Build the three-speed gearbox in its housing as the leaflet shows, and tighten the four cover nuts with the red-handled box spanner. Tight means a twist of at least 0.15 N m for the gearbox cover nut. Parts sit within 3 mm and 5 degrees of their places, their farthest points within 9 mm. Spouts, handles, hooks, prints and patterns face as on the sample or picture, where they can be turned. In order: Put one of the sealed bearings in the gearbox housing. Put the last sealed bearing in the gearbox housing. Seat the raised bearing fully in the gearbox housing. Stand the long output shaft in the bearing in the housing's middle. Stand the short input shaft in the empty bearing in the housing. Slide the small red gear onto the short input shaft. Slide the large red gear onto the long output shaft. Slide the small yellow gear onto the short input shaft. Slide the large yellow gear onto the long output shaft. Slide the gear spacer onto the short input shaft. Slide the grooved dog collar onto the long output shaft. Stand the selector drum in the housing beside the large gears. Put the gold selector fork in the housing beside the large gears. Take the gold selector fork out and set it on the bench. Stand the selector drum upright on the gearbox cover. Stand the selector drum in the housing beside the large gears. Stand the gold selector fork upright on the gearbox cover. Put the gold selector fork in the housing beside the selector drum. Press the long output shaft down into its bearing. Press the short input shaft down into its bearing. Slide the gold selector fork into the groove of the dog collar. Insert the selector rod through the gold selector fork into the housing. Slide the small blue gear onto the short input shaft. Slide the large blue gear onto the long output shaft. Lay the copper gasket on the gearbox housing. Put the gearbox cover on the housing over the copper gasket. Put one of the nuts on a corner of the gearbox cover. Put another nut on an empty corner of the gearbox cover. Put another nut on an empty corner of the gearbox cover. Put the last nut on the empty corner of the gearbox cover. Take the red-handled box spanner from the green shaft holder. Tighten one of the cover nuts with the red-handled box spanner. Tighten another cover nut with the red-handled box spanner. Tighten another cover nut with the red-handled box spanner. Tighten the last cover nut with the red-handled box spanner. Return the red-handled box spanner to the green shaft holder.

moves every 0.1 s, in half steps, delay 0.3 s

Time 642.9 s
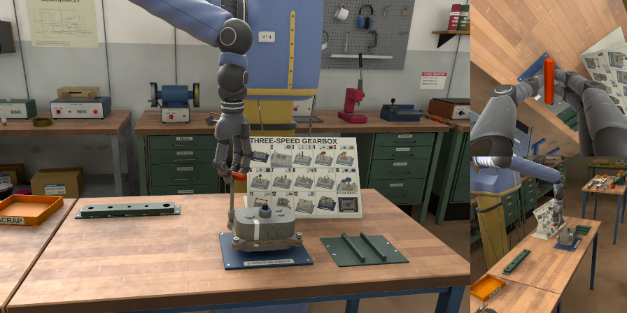C518 R502586474501600505552495585012t500483676i515517678m485518677e416453522

R503494501498400501500
R503496505500398500500e524474494
R502496503500398500500
R502496503498398501500e524470496
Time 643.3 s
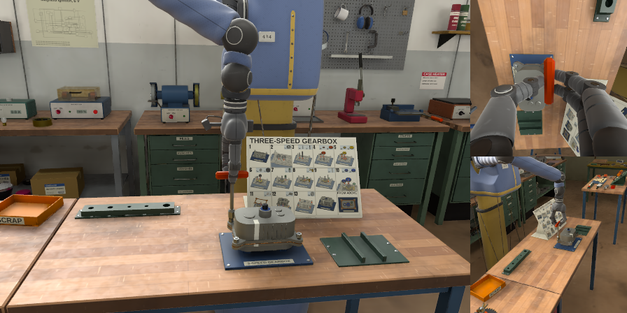C518 R502586474498600504480495598012t500483676i515517678m485518677e422447521

R502496503498398501500
R504494502500398500500
R502496503500402500500e517472501
R502496503500400500500
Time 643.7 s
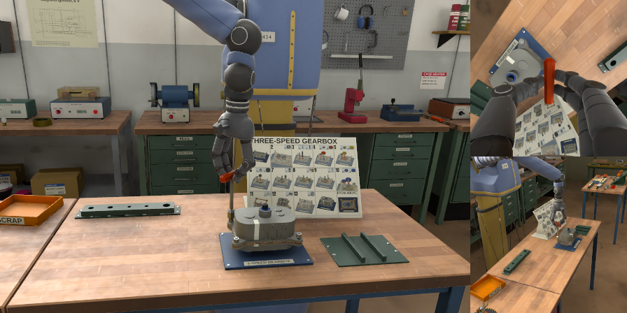C518 R502586474495600501418495556012t500483677i515517678m485518677e427440520

R502496503500400500500
R502496503500412500500
R502498503500434500500e482520502
R499502503498460501500e465546501
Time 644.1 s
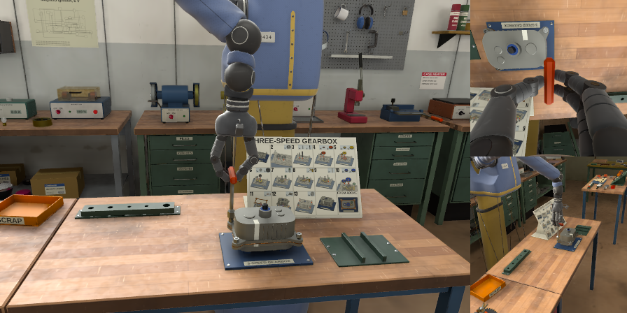C518 R502586474496600498401496485012t500483677i515517678m485518677e431433520

R498510501500482500500e473546499
R501508502500496500500e486534497
hold
R505498504
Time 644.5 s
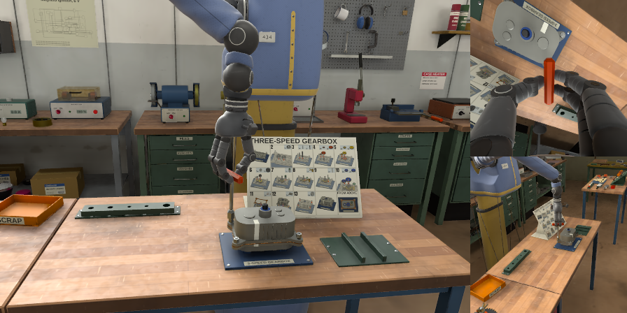C518 R502587475497600496416495445012t500483676i515517678m485518677e427435521

hold
hold
R501498502500524500500e478540500
R501498502500552500500
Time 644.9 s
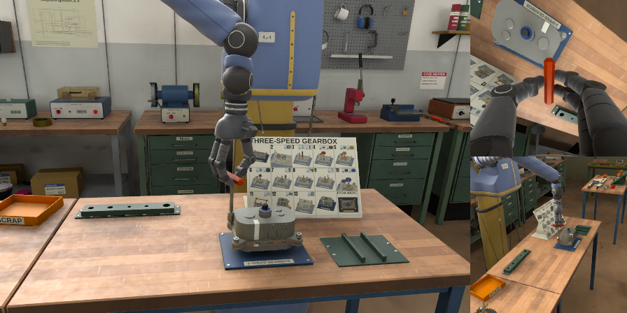C518 R502588474497600496416496445012t500483677i515517678m485518677e426438521

R499500503500576500500
R501498502500592500500
R504498502500598500500
R504498502500600500500
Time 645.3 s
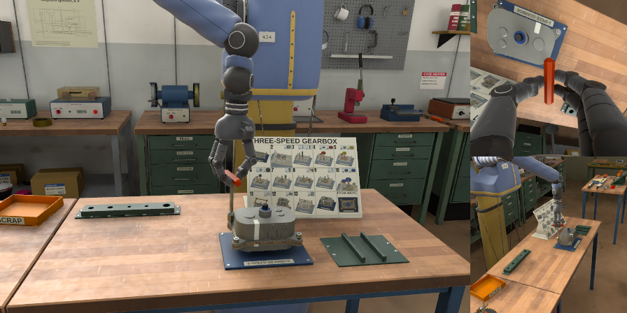C518 R502588474496600497405496468012t500483676i515517678m485518677e423444521

R502498503501600502500
R501498502501596502500e498528497
R502496503500594500500e497514499
R502496503500594500500e496512500
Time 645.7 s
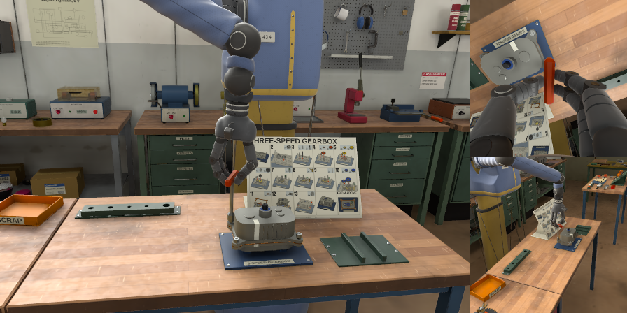C518 R502588474495600500408496539012t500483676i515517678m485518677e421451520

R501496502500598500500
R501498502500600500500
R501498502500600500500e484530505
R502498503500598500500
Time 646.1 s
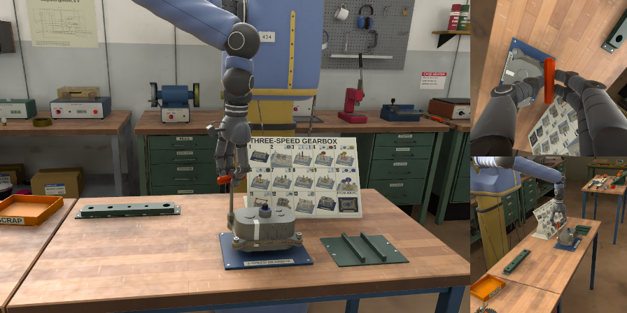C518 R502588474497600504457495590012t500483677i515517678m485518677e420454520

R502496503500598500500
R501496502500598500500e478530510
R501498502502598499500
R502496503500598500500e480528510
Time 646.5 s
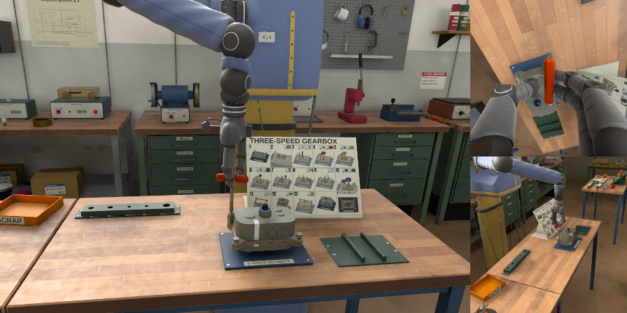C518 R502589475500600505529495596012t500483676i515517678m485518677e416460521

R502498503500596500500
R502496503500598500500e480524510
R502496503500596500500
R502498503500594500500
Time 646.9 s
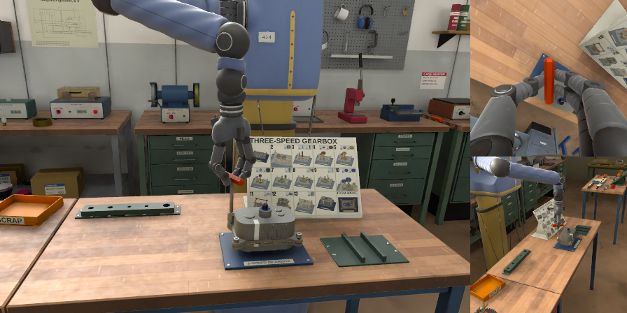C518 R502589474503600504585495552012t500483676i515517678m485518677e412466524

R502498503500594500500e485522507
R502498503499594498500
R502496503500594500500
R502496503500594500500e495518503
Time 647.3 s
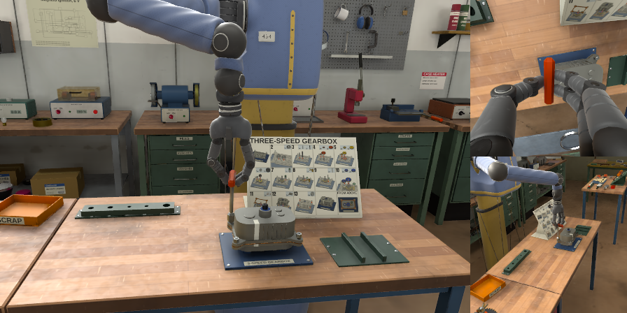C518 R502589474505600501598495483012t500483676i515517678m485518677e408471526

R502498503500594500500
R502498503498592501500
R502496503500590500500e502506499
R504496502500580500500e511470491
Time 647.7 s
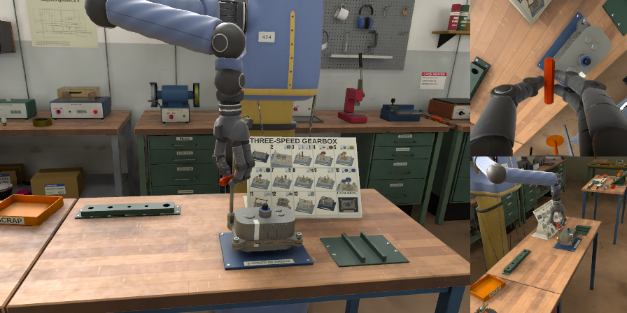C518 R502589475505600498564495423012t500483677i515517678m485518677e407475527

R504496502500562500500
R504496502498534501500e504484495
hold
hold
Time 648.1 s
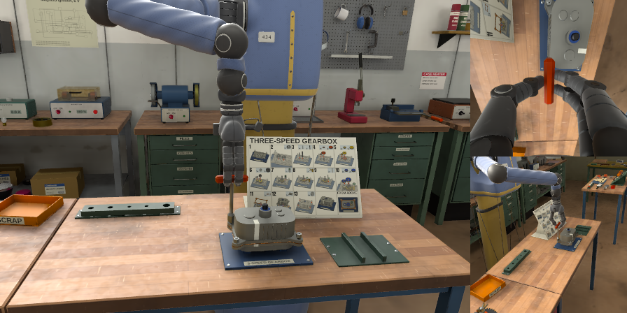C518 R502589474503600496506496400012t500483677i515517678m485518677e407474526

R501486502500490500500
R501478502500482500500
R502482503500468500500
R502492503500454500500
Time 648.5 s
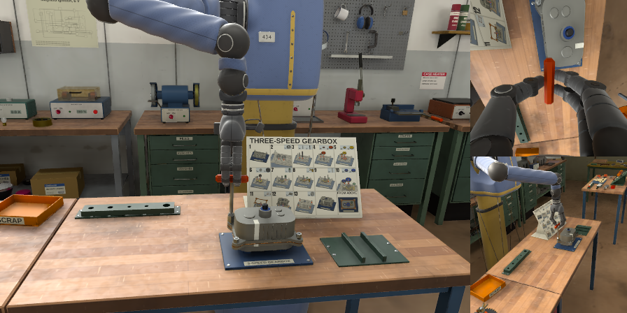C518 R502589475502600495497495400012t500483677i515517678m485518677e408472526

R501496502500432500500e497486502
R503496501500414500500
R503496501500406500500
R502498503500406500500e506488498
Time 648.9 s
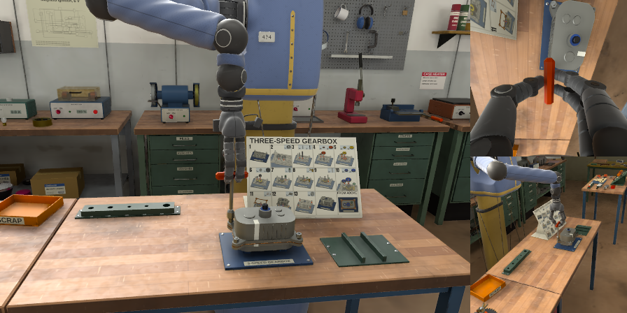C518 R502586475503600496526495404012t500483677i515517678m485518677e407470526

R502496503500406500500
R502494503500406500500e507482496
R503494501500404500500
R503498501500406500500e518478491
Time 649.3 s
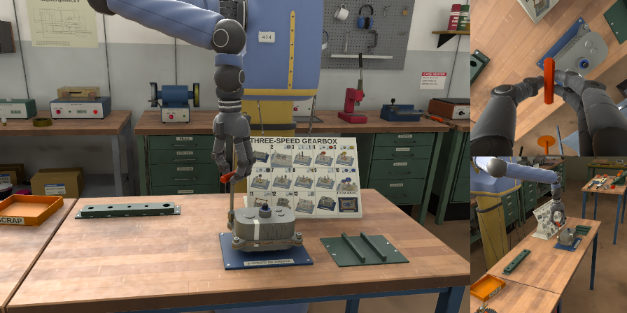C518 R502587474505600499582495442012t500483677i515517678m485518677e408466526

R501500502498406501500
R501494502498404501500
R504492502500402500500e520478490
R504496502500404500500e527474487
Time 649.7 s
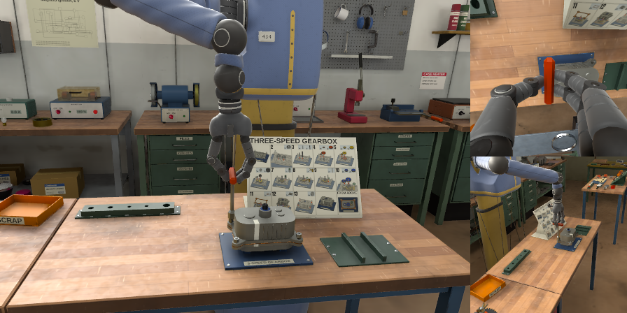C518 R502587474505600503599495510012t500483677i515517678m485518677e411461525

R502496503500400500500
R502496503500400500500
R504496502500400500500e527472490
R503496501498402501500
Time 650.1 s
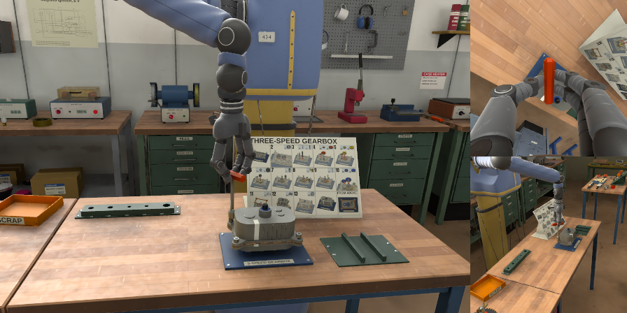C518 R502586474502600505568494574012t500483677i515517678m485518677e415456523

R504496502498402501500
R502496503500400500500e528472492
R502496503500398500500
R502496503500396500500
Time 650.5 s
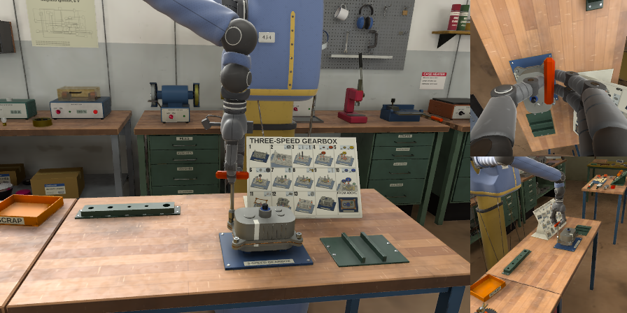C518 R502586474499600505499495600012t500483677i515517678m485518677e421449521

R502496503500396500500e519472497
R502496503500398500500
R504494502500396500500e519468500
R502496503500396500500
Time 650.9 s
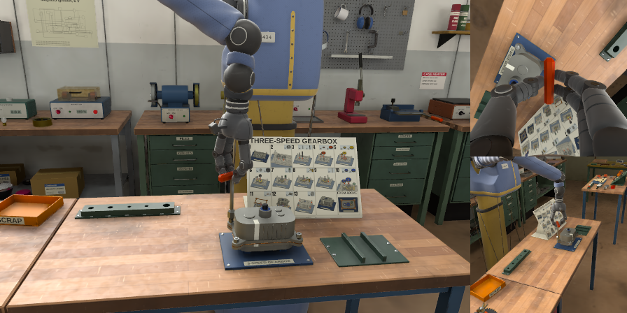C518 R502586475496600503431495572012t500483677i515517678m485518677e425443520

R502494503497398499500e514470503
R500498504499400498500
R502496503500414500500e499494503
R502498503500436500500e478526502
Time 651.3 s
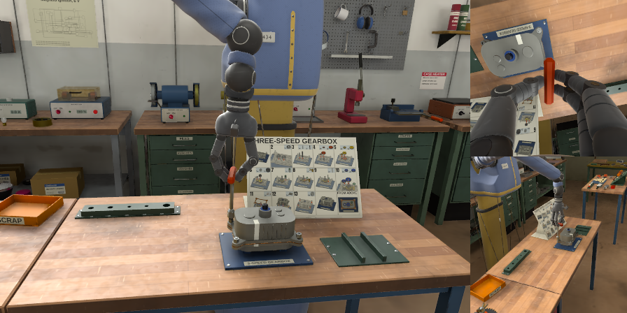C518 R502586474495600499400495503012t500483677i515517678m485518677e430435520

R501502502500462500500e468544502
R499510503500484500500e477542498
R502508503e486532497
R504502502e492518498
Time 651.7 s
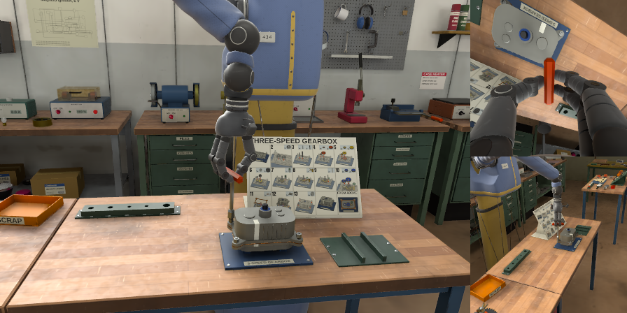C518 R502586475497600496414496449012t500483677i515517678m485518677e429433521

hold
hold
R502498503500524500500e478544500
R502500503500552500500
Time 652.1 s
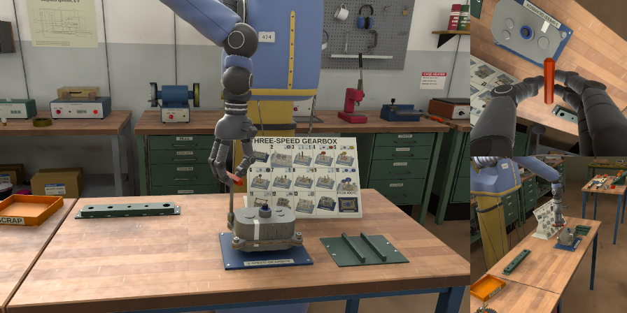C518 R502588474497600496416496446012t500483677i515517678m485518677e426439520

R499502503500576500500
R503498501500590500500
R504498502501598502500
R504498502501600502500
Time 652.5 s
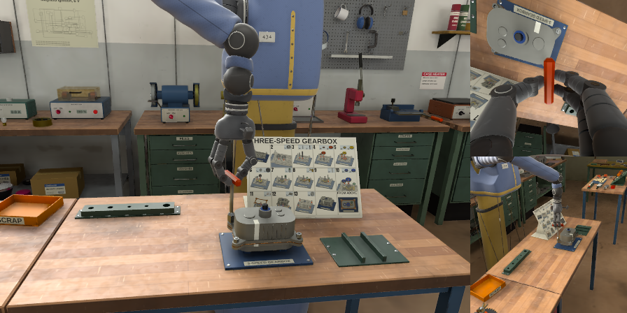C518 R502588475496600497405496468012t500483677i515517678m485518677e423445521

R504496502500598500500e496528498
R501498502500586500500
R501496502500578500500e497514499
R502496503500574500500e503506498
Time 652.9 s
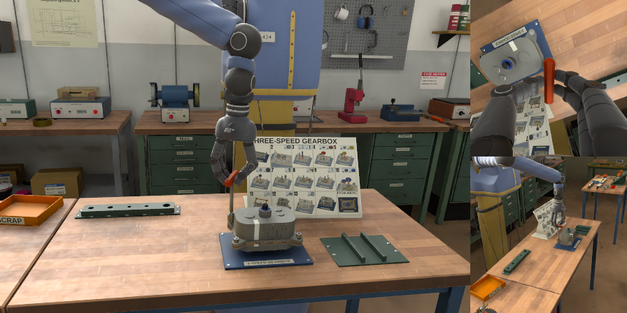C518 R502589474495600501408495540012t500483676i515517678m485518677e421452520

R502496503501574502500
R502496503501574502500
R501498502500574500500
R501496502500574500500
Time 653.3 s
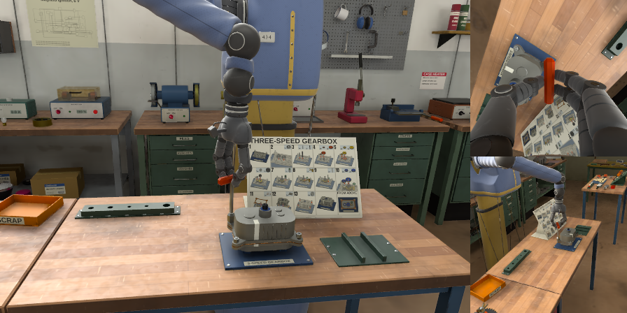C518 R502589475496600504446495584012t500483677i515517678m485518677e420454520

R501498502500574500500e484524505
R502498503500574500500
R502496503500574500500
R502496503500574500500e485520507
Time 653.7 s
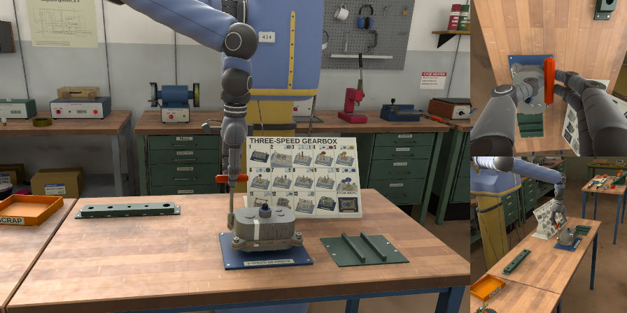C518 R502589474498600505499495600012t500483676i515517678m485518677e418459521

R502498503500574500500
R502496503500574500500
R501496502502576499500e485506507
R501496502502574499500
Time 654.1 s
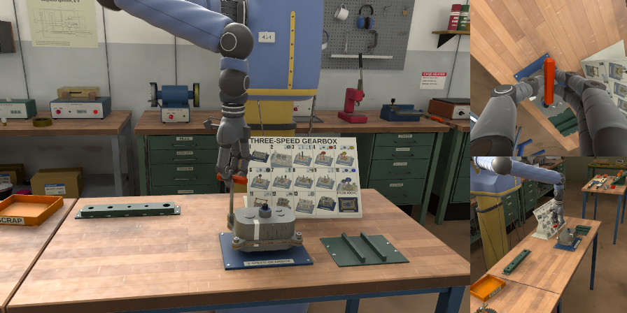C518 R502589475501600505552495585012t500483677i515517678m485518677e415463522

R502496503500574500500
R503500505500574500500e482522509
R501498502500572500500
R501496502500574500500
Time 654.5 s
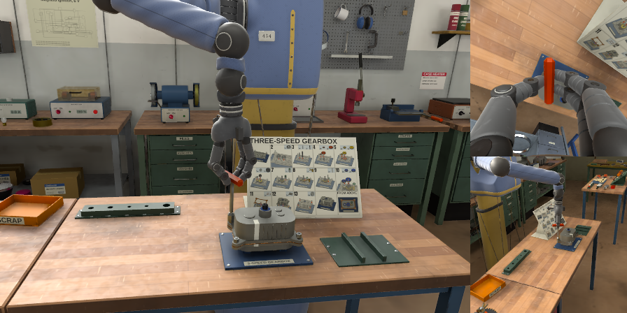C518 R502589474504600505590495544012t500483676i515517678m485518677e412465524

R502496503500574500500e493492504
R502496503500576500500e497480502
R504496502500574500500
R502496503500574500500
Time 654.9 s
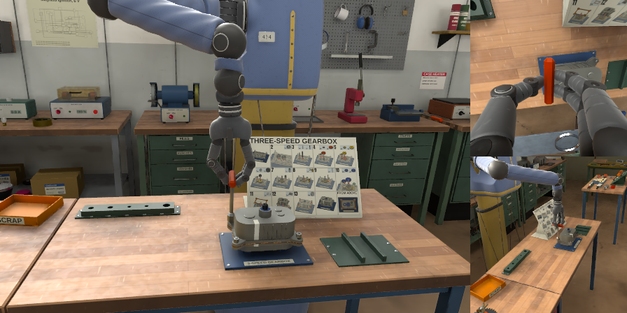C518 R502589475505600502599495491012t500483676i515517678m485518677e409469525

R501496502500500500500e500502500
Re503494498
hold
hold
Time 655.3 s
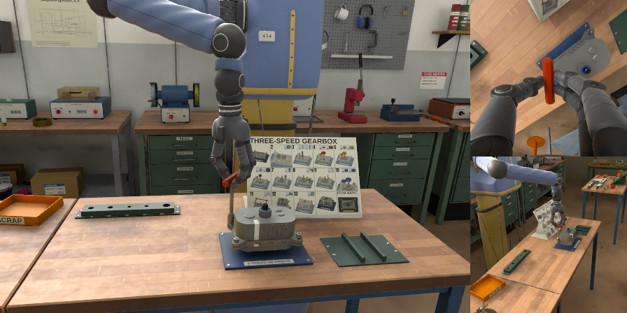C518 R502589475505600500583495445012t500483677i515516678m485518678e408468526

R502496503
hold
R502496503500508500500
R502496503497522499500
R500496504497530499500
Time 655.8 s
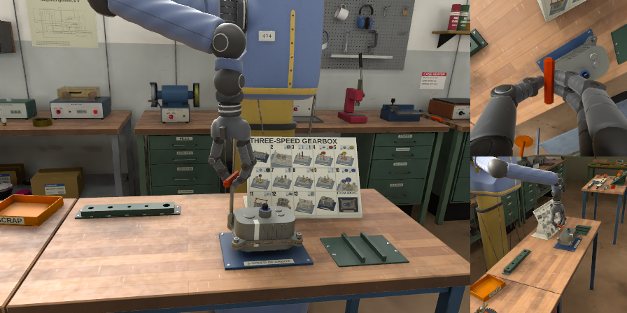C518 R502589474505600501590495458012t500483677i515516678m485518677e409467525

R500496504500532500500
R502496503500532500500
R504496502500532500500
R504496502500534500500e500502500
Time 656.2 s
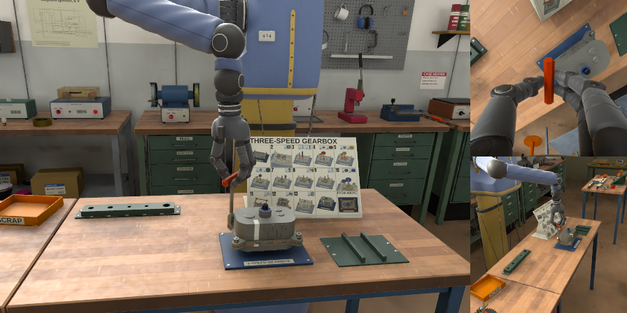C518 R502589475506600499584495446012t500483677i515516678m485518678e408468526

R502496503500534500500
R502496503498528501500
R502496503498518501500
R502496503500512500500
